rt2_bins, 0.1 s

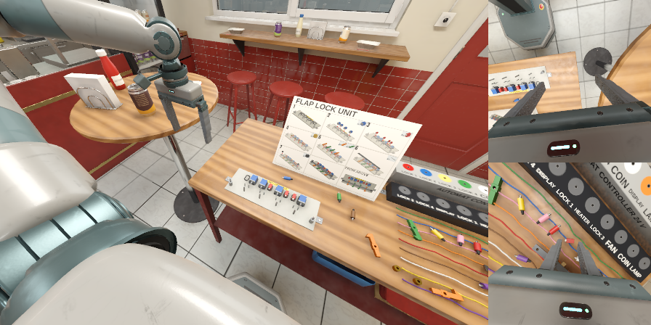R 601 -601 49, 23 7 -97, 57 -81 8, 40. L 429 407 230, 0 0 -100, 0 100 0, 128. Base. Camera 123 37 574, 59 32 -74, 48 -88 0

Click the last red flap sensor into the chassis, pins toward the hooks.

0 128 128 128 128 128 128 176 128 128 128 128 128 128 0 128 128 128
